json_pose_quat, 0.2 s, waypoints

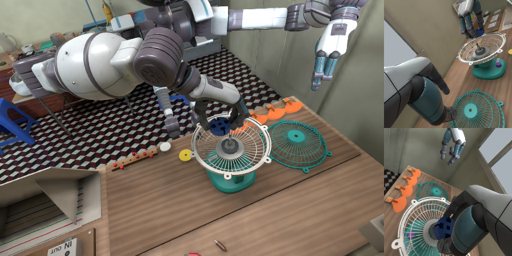R 805 -25 1061, 2 -1 -100, 27 96 -1, 51, tips 22 21 153, 33 92 155, 9 92 155. L 778 321 1061, 12 -12 -98, -69 70 -17, 19, tips 21 -31 153, 22 -86 155, 9 -54 93. Base. Camera 1143 -180 1454, -67 14 -73, 35 93 -13
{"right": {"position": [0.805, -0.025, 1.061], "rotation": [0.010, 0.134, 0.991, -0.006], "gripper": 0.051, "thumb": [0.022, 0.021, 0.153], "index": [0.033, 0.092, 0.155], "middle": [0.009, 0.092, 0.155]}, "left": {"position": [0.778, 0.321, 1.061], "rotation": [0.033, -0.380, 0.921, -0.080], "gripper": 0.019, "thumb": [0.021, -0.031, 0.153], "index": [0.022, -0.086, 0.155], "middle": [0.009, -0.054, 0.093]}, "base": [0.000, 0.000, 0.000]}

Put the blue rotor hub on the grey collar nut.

{"right": {"position": [0.818, -0.001, 1.046], "rotation": [0.014, 0.134, 0.991, -0.004], "gripper": 0.036, "thumb": [0.024, 0.034, 0.151], "index": [0.033, 0.086, 0.154], "middle": [0.009, 0.086, 0.153]}, "left": {"position": [0.778, 0.320, 1.061], "rotation": [0.033, -0.380, 0.921, -0.081]}}
